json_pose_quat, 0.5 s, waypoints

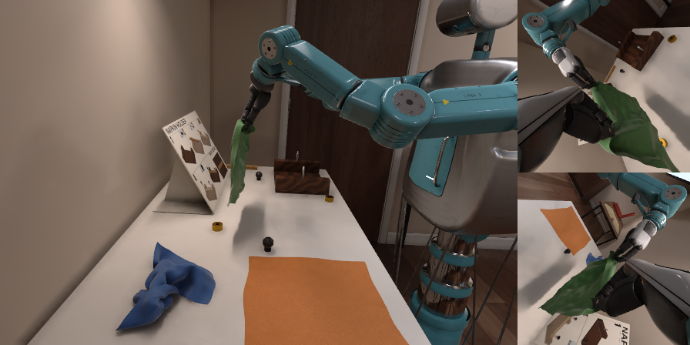R 639 -98 302, 37 0 -93, 7 100 2, 0, tips 16 38 124, 17 50 125, 4 47 124. L 641 64 303, 38 0 -93, -6 100 -3, 0, tips 14 -36 125, 20 -50 125, 3 -48 126. Base. Camera 605 895 436, 0 -95 -30, -100 -2 4
{"right": {"position": [0.639, -0.098, 0.302], "rotation": [0.190, 0.035, 0.981, 0.005], "gripper": 0.000, "thumb": [0.016, 0.038, 0.124], "index": [0.017, 0.050, 0.125], "middle": [0.004, 0.047, 0.124]}, "left": {"position": [0.641, 0.064, 0.303], "rotation": [0.191, -0.032, 0.981, -0.007], "gripper": 0.000, "thumb": [0.014, -0.036, 0.125], "index": [0.020, -0.050, 0.125], "middle": [0.003, -0.048, 0.126]}, "base": [0.000, 0.000, 0.000]}

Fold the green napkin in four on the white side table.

{"right": {"position": [0.613, -0.129, 0.249], "rotation": [0.187, 0.051, 0.981, 0.011], "thumb": [0.017, 0.053, 0.118], "index": [0.020, 0.037, 0.120], "middle": [0.004, 0.044, 0.123]}, "left": {"position": [0.623, 0.033, 0.250], "rotation": [0.188, -0.016, 0.982, -0.006], "thumb": [0.017, -0.057, 0.117], "index": [0.020, -0.039, 0.121], "middle": [0.005, -0.041, 0.122]}}
